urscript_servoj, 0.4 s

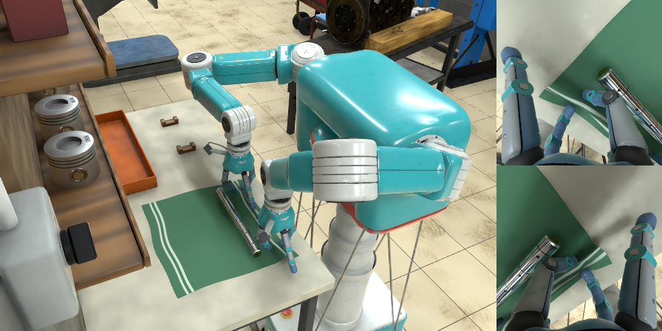R joints 80 44 -72 127 83 -90 -84, 331 -111 13, 1 0 -100, -100 -5 -1, 14, tips 0 -13 123, 93 0 111, 0 15 123, -94 0 111. L joints 117 43 -112 128 -83 51 101, 323 115 13, 0 0 -100, 100 4 0, 20, tips 0 16 123, 94 0 111, 0 -18 123, -92 0 112. Torso joints 331. Base. Camera 666 783 814, -30 -74 -60, -93 37 1
servoj([1.3915, 0.7639, -1.2639, 2.2152, 1.4484, -1.5634, -1.4694]) # right
rq_move(226) # right
set_thumb([0.000, -0.013, 0.123]) # right
set_index([0.093, 0.000, 0.111]) # right
set_middle([0.000, 0.015, 0.123]) # right
set_ring([-0.094, 0.000, 0.111]) # right
servoj([2.0413, 0.7508, -1.9604, 2.2410, -1.4560, 0.8953, 1.7715]) # left
rq_move(214) # left
set_thumb([0.000, 0.016, 0.123]) # left
set_index([0.094, 0.000, 0.111]) # left
set_middle([0.000, -0.018, 0.123]) # left
set_ring([-0.092, 0.000, 0.112]) # left
set_torso([0.331])
set_base([0.000, 0.000, 0.0000])

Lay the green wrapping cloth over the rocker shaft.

servoj([1.3885, 0.7633, -1.2674, 2.1938, 1.4481, -1.5603, -1.4904]) # right
rq_move(253) # right
set_thumb([0.000, -0.005, 0.123]) # right
set_index([0.096, 0.000, 0.108]) # right
set_middle([0.000, 0.008, 0.123]) # right
set_ring([-0.096, 0.000, 0.109]) # right
servoj([2.0319, 0.7539, -1.9622, 2.2246, -1.4472, 0.8986, 1.7468]) # left
rq_move(241) # left
set_thumb([0.000, 0.008, 0.123]) # left
set_index([0.097, 0.000, 0.108]) # left
set_middle([0.000, -0.011, 0.123]) # left
set_ring([-0.096, 0.000, 0.108]) # left
